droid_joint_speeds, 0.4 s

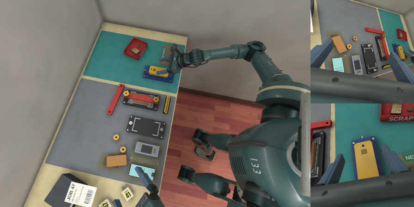R joints 44 62 -48 111 -136 51 35, 571 -282 92, 77 18 -61, 23 -97 0, 73. L joints 41 62 3 131 80 -89 -133, 430 274 308, 73 -36 -58, -17 -92 36, 110. Torso joints 344. Base. Camera 393 187 841, 14 -33 -94, -90 -43 2

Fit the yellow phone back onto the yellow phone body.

[0.20, 0.11, -0.02, 0.11, 0.18, 0.13, 0.01, 0.18, 0.02, 0.00, -0.01, -0.01, 0.00, 0.00, 0.00, 0.00, -0.003, 0.000, 0.000, 0.000]
